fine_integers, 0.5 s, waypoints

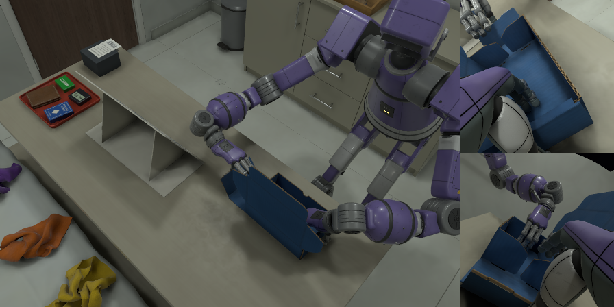R 529 -179 55, 0 54 -84, 1 84 54, 96, tips 15 -12 123, 21 106 124, 4 106 126, -12 107 121. L 506 97 22, 0 11 -99, -5 99 11, 71, tips 15 -4 125, 21 -89 125, 4 -90 125, -12 -90 122. Base. Camera 1121 340 1121, -45 -45 -77, -73 69 3
52929,-17922,5542,134,30101,8907,9600,1514,-1232,12298,2075,10556,12394,413,10618,12553,-1211,10719,12118,50552,9714,2172,-854,31300,1658,7062,1528,-387,12454,2098,-8918,12546,400,-8979,12515,-1242,-8971,12193,0,0,0

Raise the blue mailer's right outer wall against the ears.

52907,-14081,5942,140,30099,8903,9546,1553,-1206,12298,2070,10572,12389,412,10684,12537,-1206,10735,12114,50467,9852,1124,-867,31351,2145,7486,1520,-406,12456,2027,-9686,12461,478,-9237,12658,-1238,-8991,12193,-4,8,1
